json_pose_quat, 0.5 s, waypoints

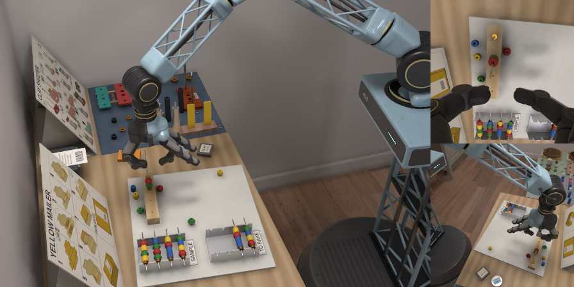R 830 10 153, -4 1 -100, -100 -5 4, 32, tips 0 -29 158, 30 124 157, 0 27 160, -30 122 160. Camera 841 1237 1228, -12 -76 -63, -99 16 0
{"arm": {"position": [0.830, 0.010, 0.153], "rotation": [0.010, 0.726, -0.688, -0.018], "gripper": 0.032, "thumb": [0.000, -0.029, 0.158], "index": [0.030, 0.124, 0.157], "middle": [0.000, 0.027, 0.160], "ring": [-0.030, 0.122, 0.160]}}

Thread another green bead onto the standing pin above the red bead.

{"arm": {"position": [0.741, 0.122, 0.051], "rotation": [0.009, 0.756, -0.648, -0.090], "ring": [-0.030, 0.126, 0.156]}}
